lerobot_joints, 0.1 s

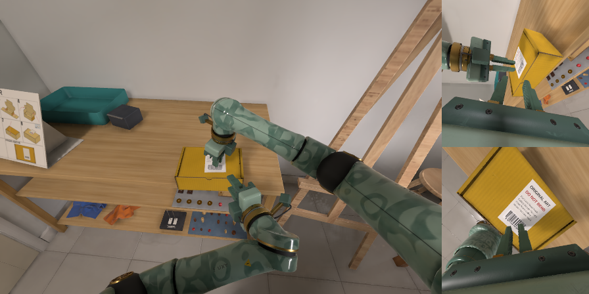R joints 68 18 -60 81 95 -116 43, 561 -82 118, 13 11 -99, 73 -69 2, 13. L joints 38 -13 -81 87 -2 -127 34, 446 -105 136, 94 19 -28, -27 -4 -96, 32. Torso joints 326. Base. Head -11 43. Camera 153 -16 568, 72 -14 -68, -19 -98 0
{"right_j1.pos": 68.1, "right_j2.pos": 17.7, "right_j3.pos": -59.6, "right_j4.pos": 81.4, "right_j5.pos": 94.8, "right_j6.pos": -115.7, "right_j7.pos": 43.5, "right_grip.pos": 12, "left_j1.pos": 38.0, "left_j2.pos": -13.4, "left_j3.pos": -81.0, "left_j4.pos": 86.8, "left_j5.pos": -2.1, "left_j6.pos": -127.0, "left_j7.pos": 33.5, "left_grip.pos": 29, "t1.pos": 326.4, "forward.pos": 0.0, "left.pos": 0.0, "turn_left.pos": 0.0, "pan.pos": -10.9, "tilt.pos": 42.8}

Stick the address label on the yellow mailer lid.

{"right_j1.pos": 69.5, "right_j2.pos": 24.3, "right_j3.pos": -59.5, "right_j4.pos": 90.1, "right_j5.pos": 101.9, "right_j6.pos": -120.0, "right_j7.pos": 48.7, "right_grip.pos": 23, "left_j1.pos": 38.1, "left_j2.pos": -13.4, "left_j3.pos": -80.9, "left_j4.pos": 86.8, "left_j5.pos": -2.0, "left_j6.pos": -126.9, "left_j7.pos": 33.5, "left_grip.pos": 35, "t1.pos": 326.5, "forward.pos": -0.1, "left.pos": -0.2, "turn_left.pos": 0.0, "pan.pos": -10.8, "tilt.pos": 42.8}
